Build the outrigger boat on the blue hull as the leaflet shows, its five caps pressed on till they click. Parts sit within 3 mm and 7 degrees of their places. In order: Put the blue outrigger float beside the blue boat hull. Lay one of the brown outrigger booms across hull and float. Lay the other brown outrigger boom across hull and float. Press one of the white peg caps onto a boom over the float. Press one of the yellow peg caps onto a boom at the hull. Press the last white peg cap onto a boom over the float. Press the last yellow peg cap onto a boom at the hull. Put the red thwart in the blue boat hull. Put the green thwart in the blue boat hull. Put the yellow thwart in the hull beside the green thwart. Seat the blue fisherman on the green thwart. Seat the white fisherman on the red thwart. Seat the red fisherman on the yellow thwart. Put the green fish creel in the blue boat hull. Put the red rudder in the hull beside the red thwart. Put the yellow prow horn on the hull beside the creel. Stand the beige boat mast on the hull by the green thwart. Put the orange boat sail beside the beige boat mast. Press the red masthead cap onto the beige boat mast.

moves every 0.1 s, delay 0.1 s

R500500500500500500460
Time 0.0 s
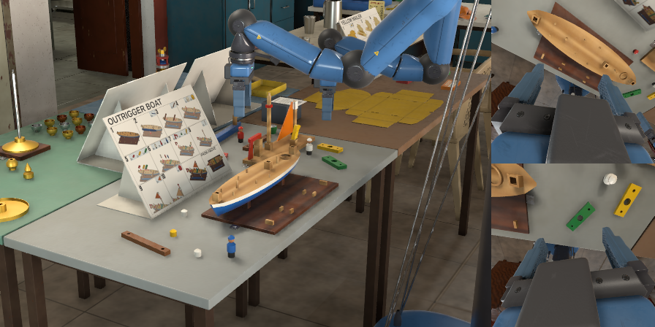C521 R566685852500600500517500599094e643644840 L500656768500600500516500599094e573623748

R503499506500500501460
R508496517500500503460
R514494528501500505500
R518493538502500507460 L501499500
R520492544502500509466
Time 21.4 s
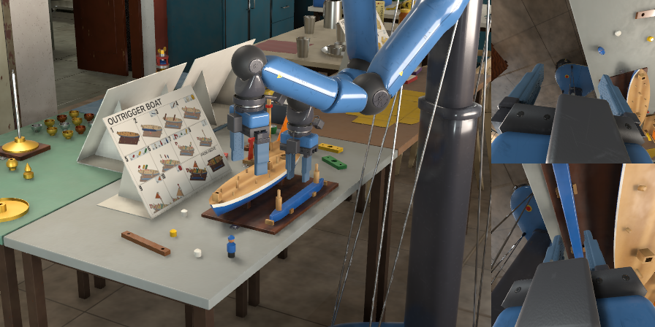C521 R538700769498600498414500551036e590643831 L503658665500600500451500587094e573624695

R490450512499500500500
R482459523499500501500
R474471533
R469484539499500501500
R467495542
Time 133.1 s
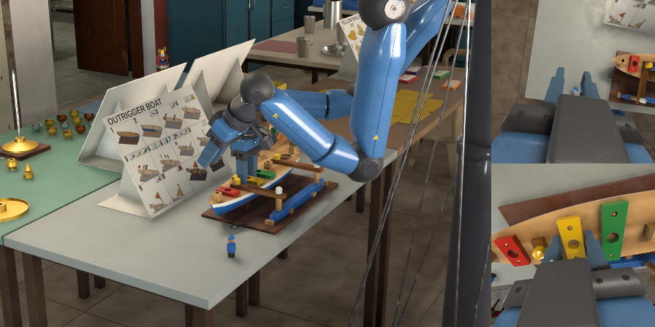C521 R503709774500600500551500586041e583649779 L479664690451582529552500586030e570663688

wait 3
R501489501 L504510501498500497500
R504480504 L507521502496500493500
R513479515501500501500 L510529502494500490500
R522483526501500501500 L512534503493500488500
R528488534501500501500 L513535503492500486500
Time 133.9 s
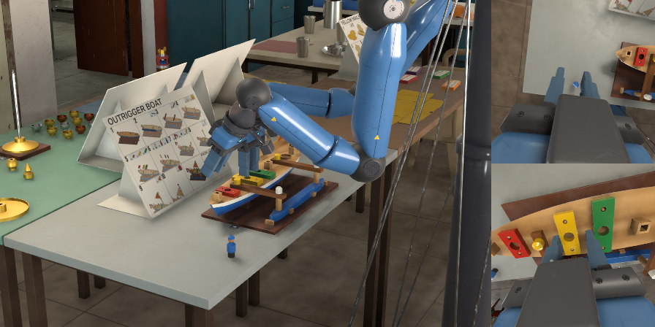C521 R507702778499600501551500586041e589652782 L482674690461589523552500586030e572664689

R531493538501500501500 L513534502492500486500
R532496538501500501500 L513533502492500486500
R532496538501500501500 L513534502491499486500
R532496538502500501500 L512533502492499486500
R532496538502500501500 L512531502493500487508
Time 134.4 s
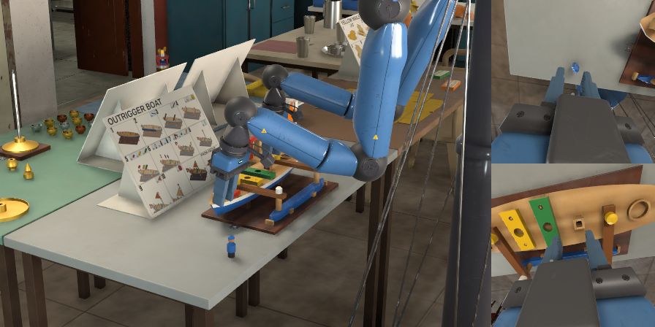C521 R524698799496600502551500586041e605659787 L489694692486599508551501586030e572664690

R532496538501500502500 L510526502495500491500
R531496537 L507519502496500494500
R529496534501500501500 L504510501
R525496529 L501503500500500499500
R519497523502500500500 L501500500
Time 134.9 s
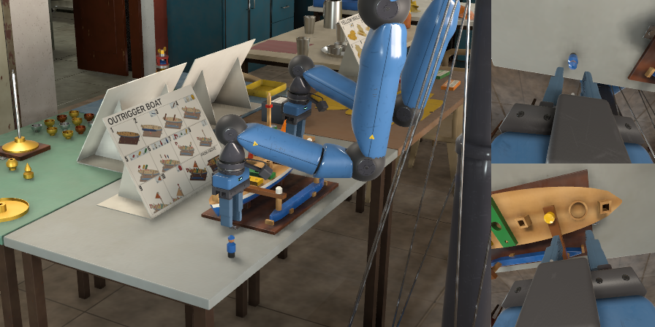C521 R541696818492600503551501586041e617662789 L493704692499600500551500586038e571664690

R513498517
R507499509
hold
hold
hold
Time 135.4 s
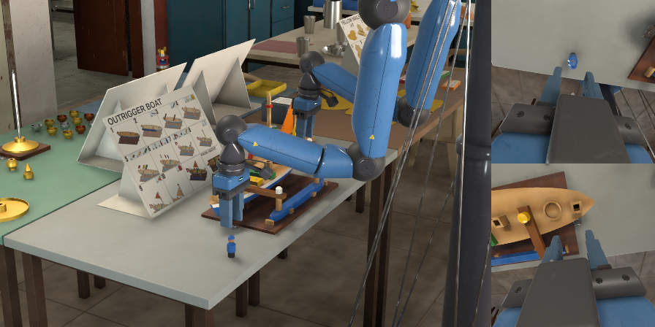C521 R546695824493600505551500586041e619663789 L493704693500600500551500586038e571664690

L499512500
L498525500499500500500
L498532500
L499533500
L500529500500500500500
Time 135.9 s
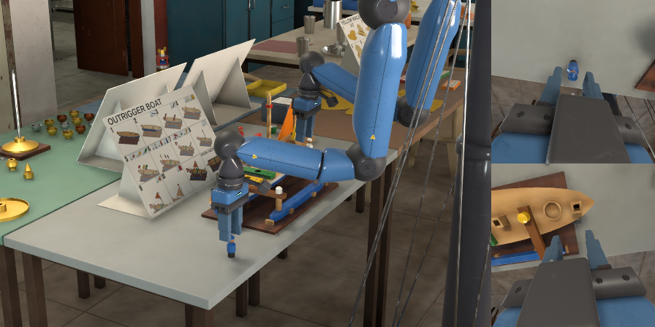C521 R546695824493600505551499586041e619662789 L492718693500600499551500586038e572664690

L500521500
L500510500
L500503500
hold
L500499499500500500472
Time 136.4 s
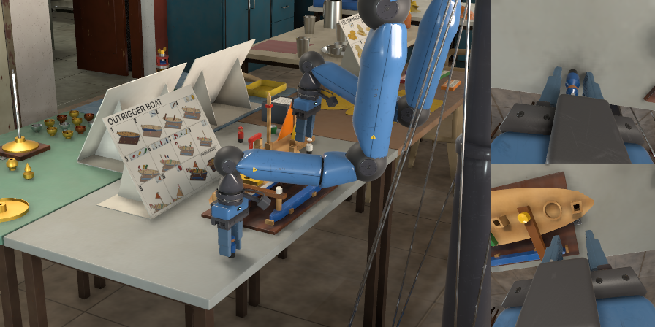C521 R546695824493600505551499586041e619662789 L492724693500600499551500586038e572664690

L500499499
hold
hold
hold
hold
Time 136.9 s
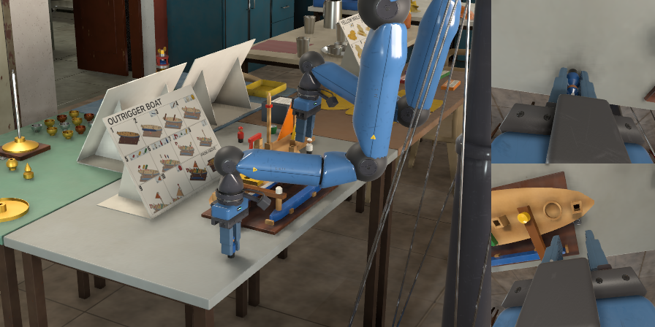C521 R546695824493600505551499586041e619662789 L492724692500600499551500586021e572664690

hold
hold
L501489502
L501477506
L503470516
L505467528
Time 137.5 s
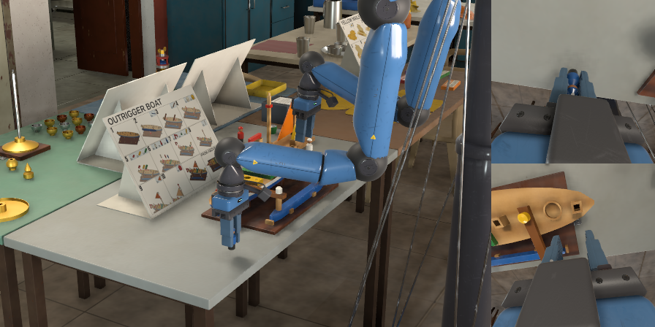C521 R546695824493600505551499586041e619662789 L493715696500600499551501586021e573664691

L507468537
L507470541501500500500
L507472544502500502500
L507475547503500505500
L507479549504500506500
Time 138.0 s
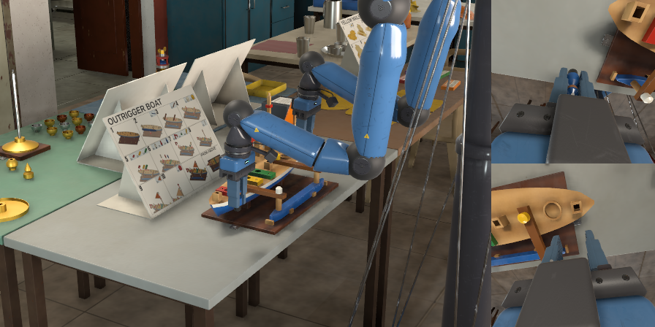C521 R546695824493600505551499586041e619662789 L497700716497600500551501586021e571664692

L508483550504501505500
L508488552504501503500
L508492553504500501500
L509496553503500499500
L510499552501500498500
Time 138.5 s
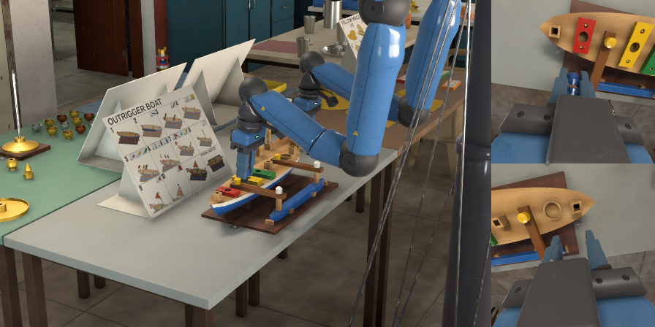C521 R546695824493600505551499586041e619662789 L502693747491599506551499586021e567663698

L510500552500500497500
L510500553499500496500
L510500553498500496500
L510500551498500496500
L510504546498500497500
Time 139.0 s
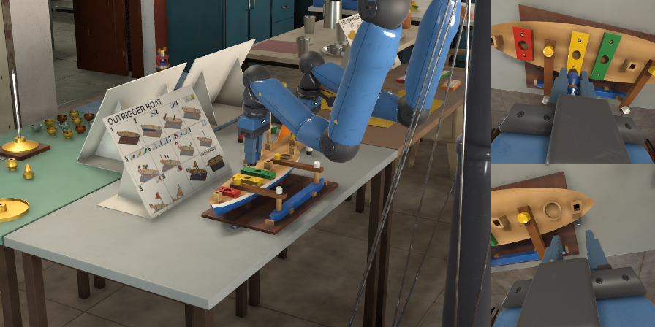C521 R546695824493600505551499586041e619662789 L508693776497600503551499586021e557658715

L508508538497500497500
L505514523
L502517510
L500512502
hold
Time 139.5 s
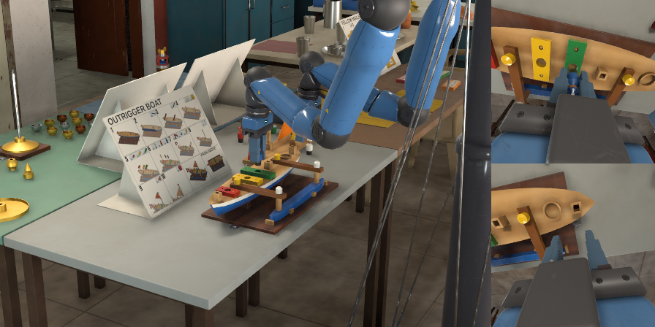C521 R546695824493600505551500586041e619662789 L510699787500600500551500586021e555655722

hold
hold
L501505500
L501509500
L500509500
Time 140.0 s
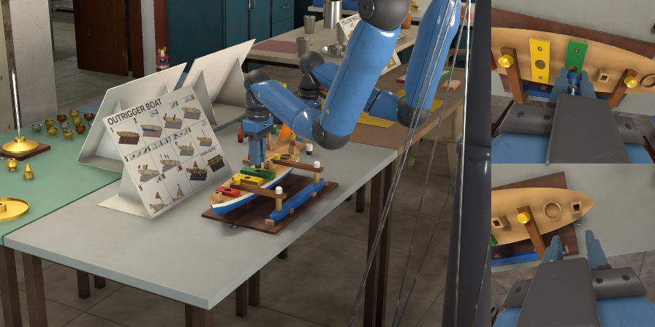C521 R546695824493600505551500586041e619663789 L511702787500600500551500586021e555655722

L500508500
L500509500
L500509500
hold
L500501500
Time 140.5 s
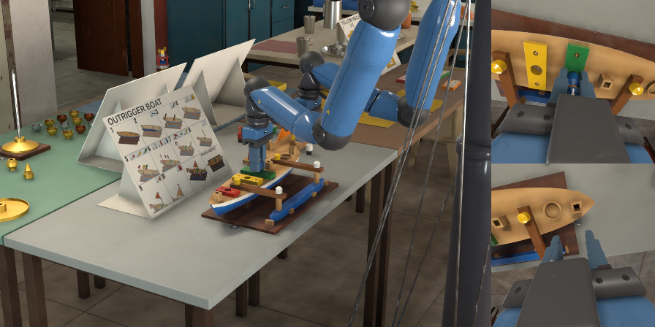C521 R546695824493600505551500586041e619662789 L511706787500600500551500586021e556655721

L500500500
hold
L500500500500500500510
hold
hold
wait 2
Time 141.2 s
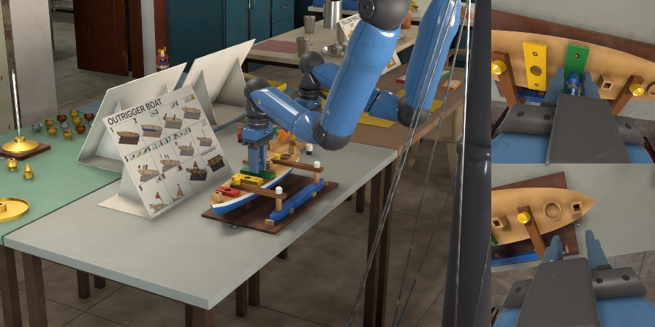C521 R546695824493600505551500586041e619662789 L510706787500600500551500586031e556655722

hold
R502502512 L501491500
R504504525499500500500 L500482500
R505506537499500499500 L500475500
R506507545499500498500 L499471497501500501500
R508508550499500498500 L494473483502500504500
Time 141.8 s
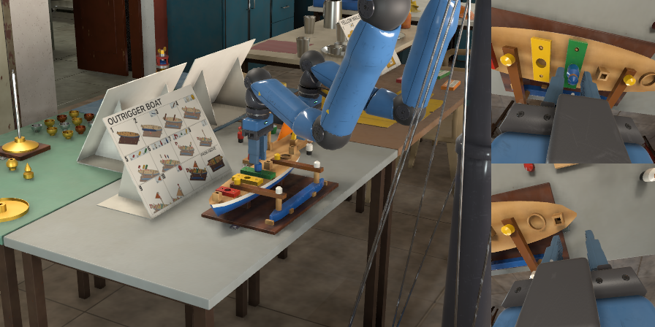C521 R548698840494600503551500586041e615661794 L510696787499600501551500586031e555655722

R508508552499500498500 L489480467504500506500
R508508552499500498500 L487490455504500506500
R508508551499500497500 L486499450502500506500
R508507548 L485503450502500507500
R507506544500500498497 L484503451504500507500
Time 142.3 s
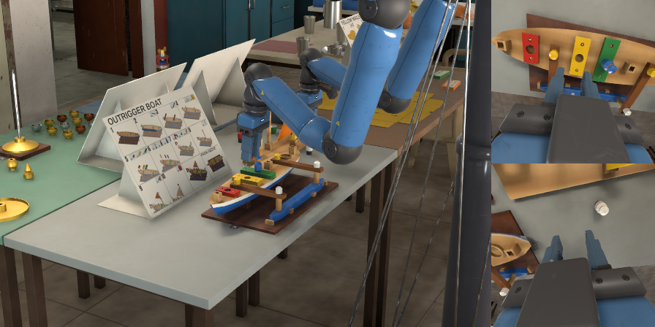C521 R553703868498600500551501586041e608656810 L503691763487599508551500586031e562661705

R505505535 L484503451504500508500
R504504525 L485503451504500509500
R502502512 L485502451504500509500
R500499503 L485502450504500508500
L485502451504500508500
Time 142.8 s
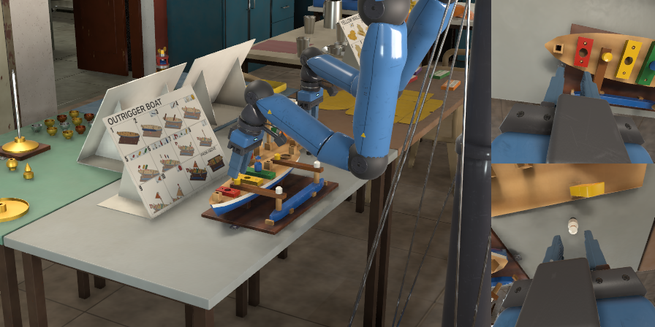C521 R555705879499600500551500586038e605652817 L494692737473595517552500586031e576664691

L484502451504500509500
L484502451504500509500
L485502452504500508500
L485502452504499508500
L485503452504499508500
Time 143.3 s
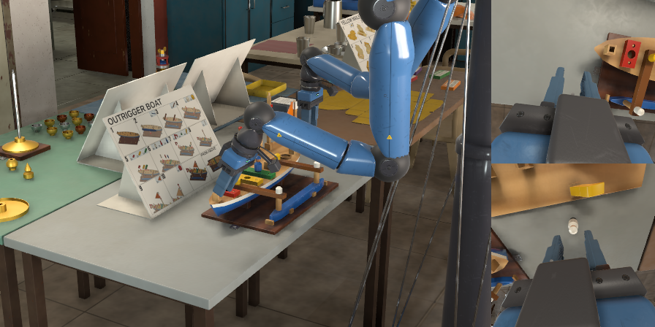C521 R555704879499600500551500586038e605652817 L485693710459587525552500586031e586663690

L486502456503500506500
L488502461503500505500
L490501469502500504500
L493501478501499503500
R501500500 L497501489
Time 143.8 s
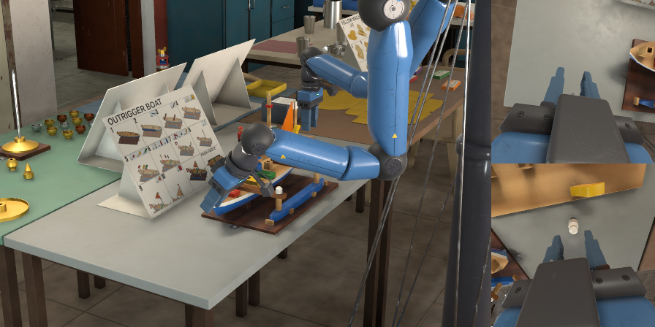C521 R555704879499600500551500586038e605652817 L479694691451582530552500586031e584664692

L499500496
hold
hold
R499512500499500499500
R499525500
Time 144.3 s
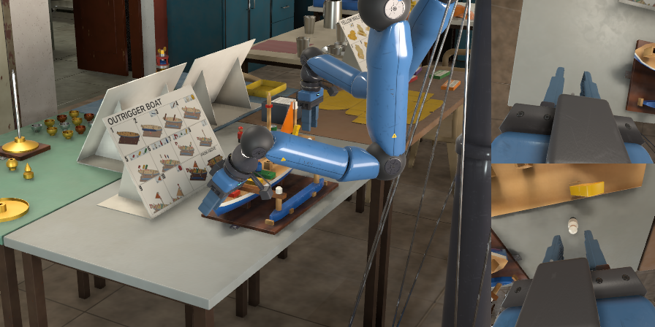C521 R555707879500600500551500586038e605652817 L479694689450582530551500586031e583664692

R500532500
R501533500
R501528500
R500521500
R500511500
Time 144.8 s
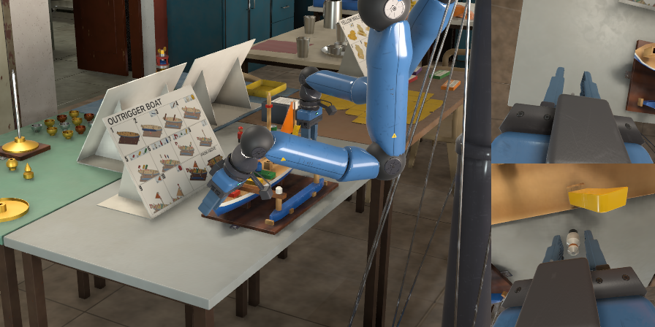C521 R555722879500600499551501586038e604652818 L479694690450582530551500586031e583664692

hold
hold
R500499500500500500472
hold
hold
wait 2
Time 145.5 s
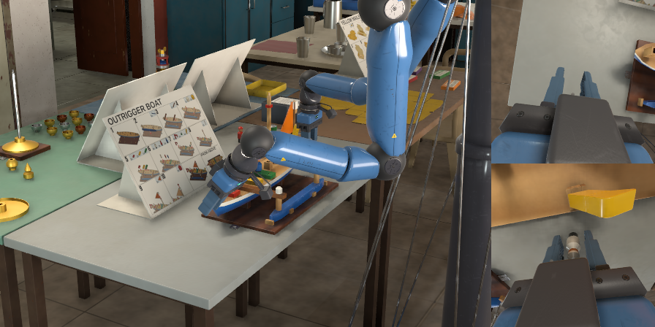C521 R555723879500600499551500586024e604652818 L479694690450582530551500586031e583664692

hold
hold
hold
R499488498
R497477494
R492471483
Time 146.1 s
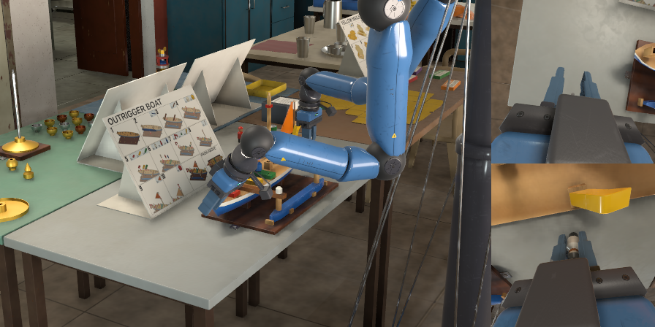C521 R554718878500600500551500586020e605652817 L479694690450582530551500586031e583664692

R486469471
R482470463
R480472459 L500500500
R479473458
R479473457500500500500
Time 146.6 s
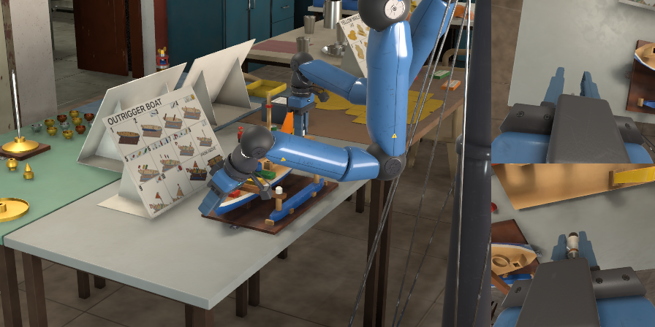C521 R544702859500600500551500586020e604656807 L479694690450582530551500586031e583664692

R479474457501500501500
R478476457501500503500
R477479456501500505500
R475482454502500506500
R475487453501500506500
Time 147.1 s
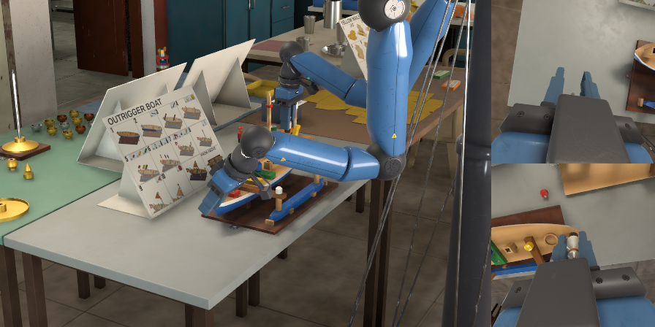C521 R531689834494600504551500586020e602657798 L479694690450582530551500586031e583664692

R475490452500500504500
R476494452499500502500
R476497452498500500500
R476499451498500499500
R476499451498500498500
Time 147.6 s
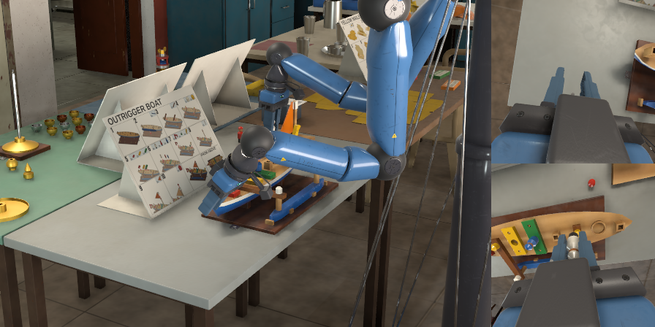C521 R517686808491600503552502586020e596656790 L479694690450582529551500586031e583664692

R477500451498500497500
R477500452498500496500
R477500452499500495500
R477499451499500495500
R477499451
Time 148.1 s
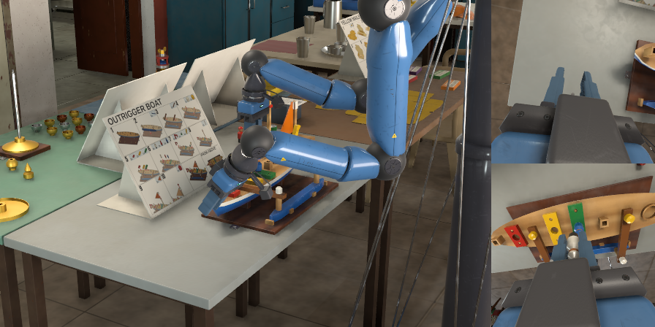C521 R504687781500600501552500586020e582648782 L479694690450582529551500586031e583664692

R477500452
R477503452
R477507454
R481515462
R485523471
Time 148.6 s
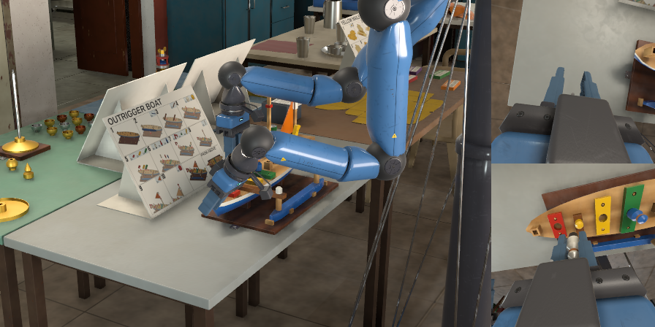C521 R492690755500600501552499586020e570637770 L479694690450582530551500586031e583664692

R492525484
R497521495
R500513501
hold
hold
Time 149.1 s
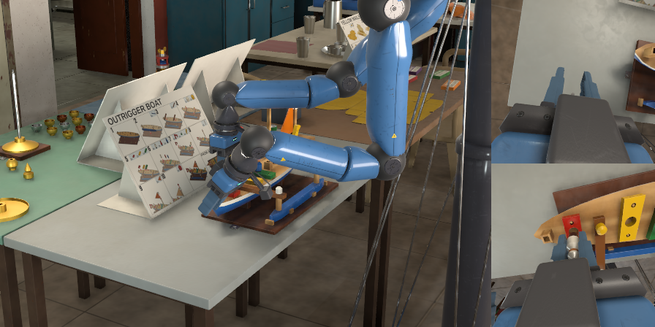C521 R489699751500600500552500586020e567635768 L479694690450582530551500586031e583664692

R500500500
R500501500
R500505500
R500509500
R500509500
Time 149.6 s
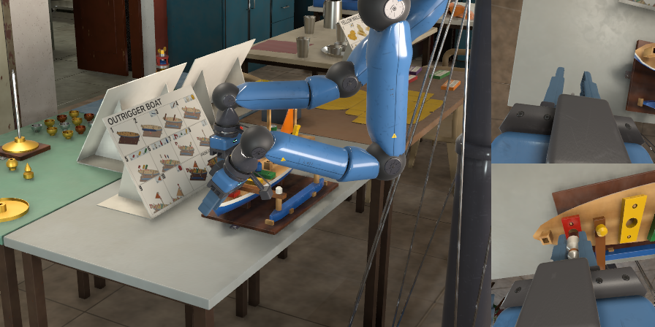C521 R489702751500600500552500586020e567634768 L479694690450582530551500586031e583664692

R500508500
R500509500
R500509500
R500505500
hold
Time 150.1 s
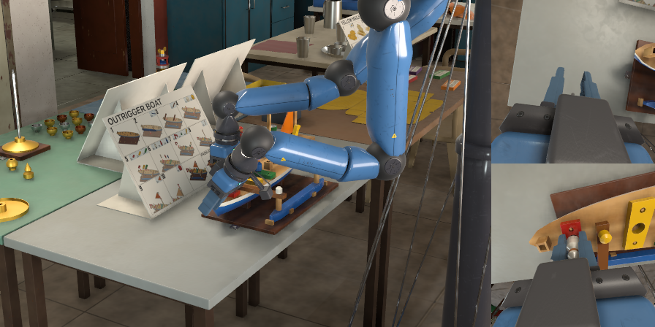C521 R489706751500600500552500586020e566633768 L479694690450582530551500586031e583664692

hold
R500501500501500500510
hold
hold
hold
hold
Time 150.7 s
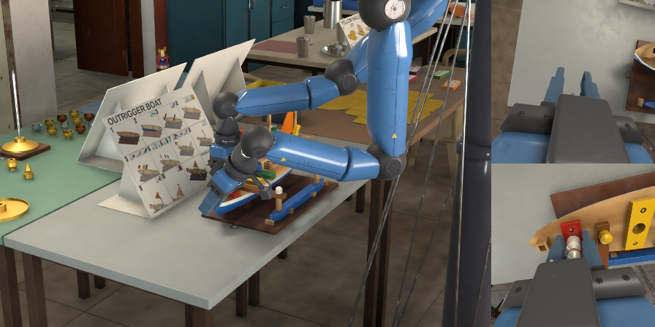C521 R489706751500600501552499586030e566633768 L479694690450582530551500586031e583664692

hold
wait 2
R500491500
R500482500
R500475500
R501471503500500500507
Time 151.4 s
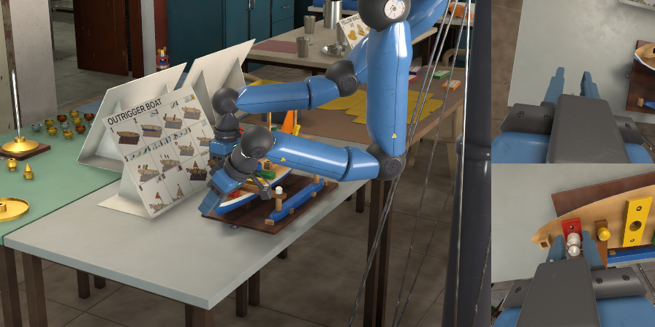C521 R489701751500600501552499586030e567634768 L479694690450582530551500586031e583664692

R503472520500499501500
R505478538501497502500
R506488549502497503500
R507496554502497503500
R507500555502496504500
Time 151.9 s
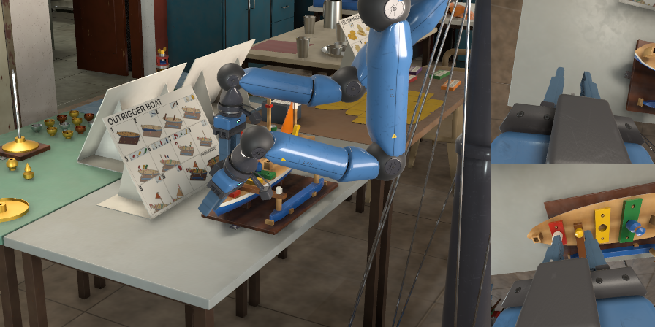C521 R492690768495600503549500587037e574642777 L479694690450582530551500586031e583664692

R507500554503496504500
R507500554503497504500
R507500552502497504500
R507501549502497503500
R505500543502497503500
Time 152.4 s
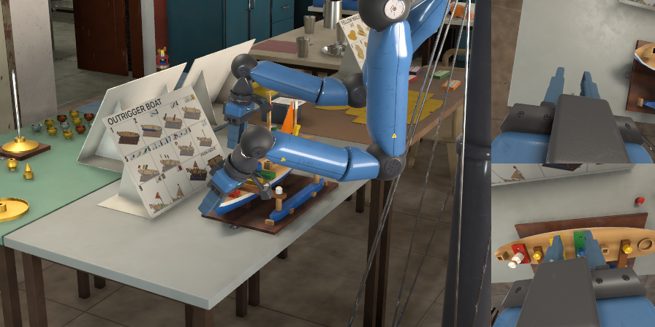C521 R496690798487599506542500591037e582648788 L479694690450582530551500586031e583664692

R504500534
R503500524501499501500
R502499512501499501500
R501499504
hold
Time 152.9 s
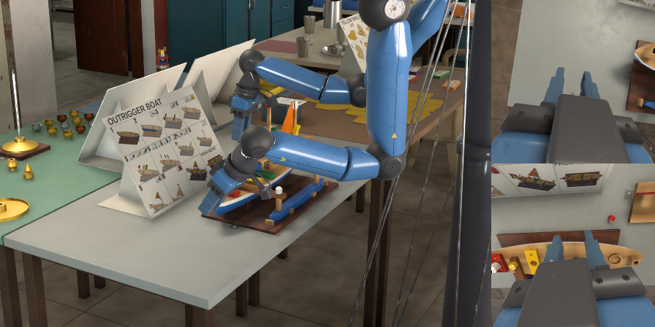C521 R498690812484599507539500592037e584649793 L479694690450582530551500586031e583664692

hold
hold
B504496500
B511488500
B518481500
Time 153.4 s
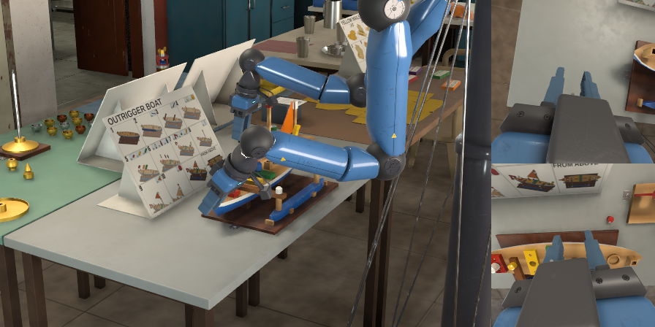C521 R497689814484598508540499592037e583649796 L478694692450581530551500586031e583664695

B524475500
B529469500
B531466500
B531467500
B530468501
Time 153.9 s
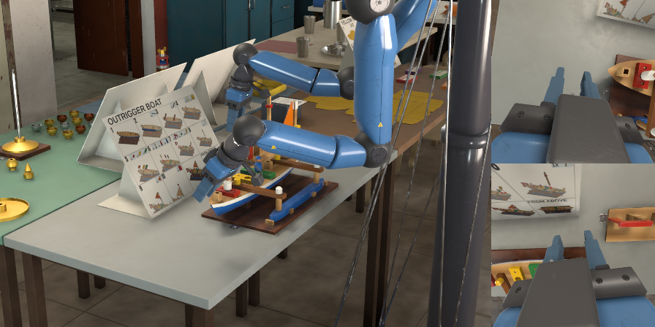C521 R492690838484599507540500592037e578649818 L473694716450582529551500586031e578664717

B527472501
B522477500
R500499498 B516483500
B509491500
hold
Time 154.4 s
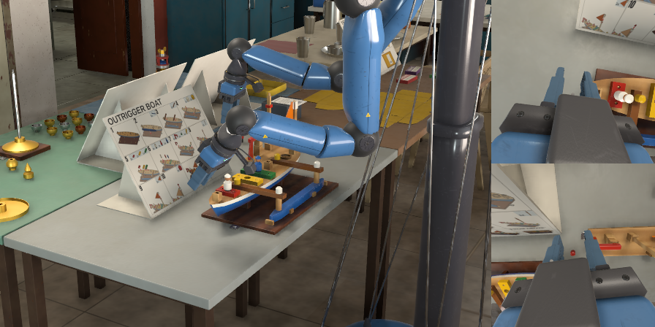C521 R488690853485599507539500592037e574649833 L469694731450582529551500586031e574664732

hold
hold
hold
hold
hold
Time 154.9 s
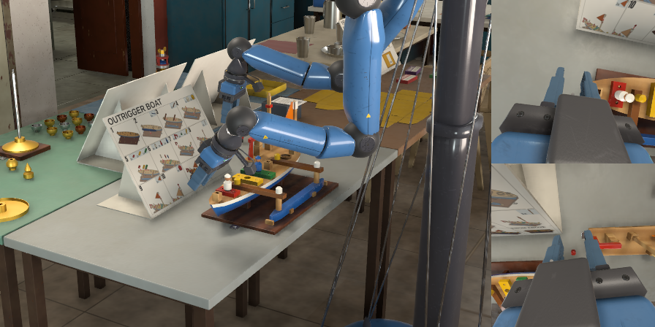C521 R488690852484599507539500592037e574649833 L470694730450582530551500586031e574664732

R501494510500499501500
R503487519
R505491532501498502500
R506499544501498503500
R506505551501498504500
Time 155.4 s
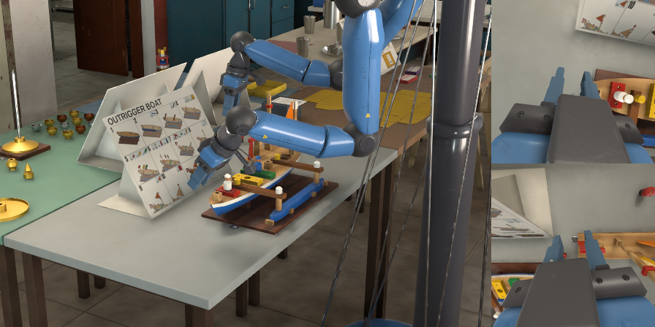C521 R490687866481598507537500593037e575649838 L470694730450582530551500586031e574664732

R506508554502497504500
R506508555502496504500
R506507554502497505500
R507509552502497505500
R507513550501497504500
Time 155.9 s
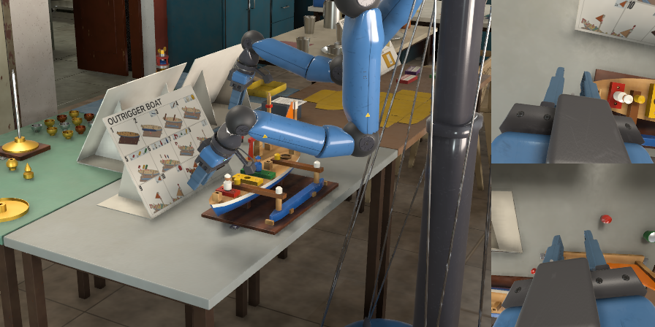C521 R494692896472596509531500595037e578647850 L470694730450582530551500586031e574664732

R505517545501497503500
R504521537501498503500
R503522523501499503500
R502520510501499502500
R501512503
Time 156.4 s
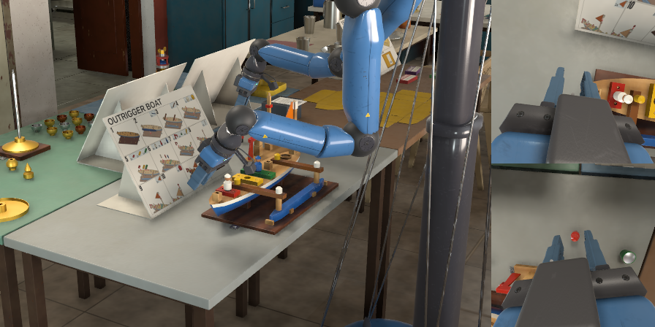C521 R496703913467594508527501596037e579644858 L470694730450582529551500586031e574664732

R500503500
hold
hold
hold
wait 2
R499500499
